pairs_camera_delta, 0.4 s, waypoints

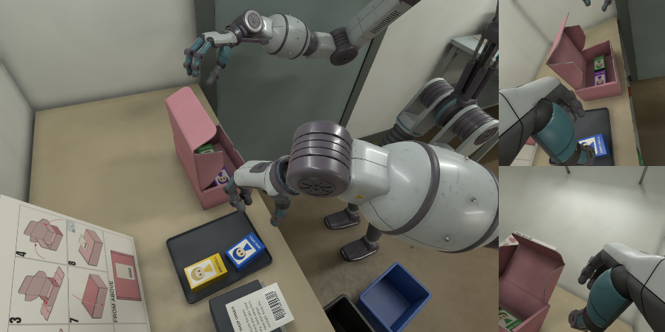R -144 -279 867, -41 90 11, -53 -13 -84, 52, tips 22 22 153, 30 94 154, 5 94 154. L 23 93 604, 3 72 69, 80 40 -45, 57, tips 21 -19 153, 30 -97 155, 6 -97 154. Base. Camera 1474, 7 -66 -75

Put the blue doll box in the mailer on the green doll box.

R: position x=+0 y=+0 z=+0 rotation rx=-0.1 ry=+0.0 rz=+0.0 thumb thumb_x=+0 thumb_y=+0 thumb_z=+0 index index_x=+0 index_y=+0 index_z=+0 middle middle_x=+0 middle_y=+1 middle_z=+0 | L: position x=-16 y=+27 z=-36 rotation rx=-1.2 ry=+8.5 rz=+8.0 grip=+1 thumb thumb_x=+0 thumb_y=+0 thumb_z=+0 index index_x=+0 index_y=+0 index_z=+0 middle middle_x=+0 middle_y=+1 middle_z=+0 | base forward=+0 left=+0 turn_left=+0.0
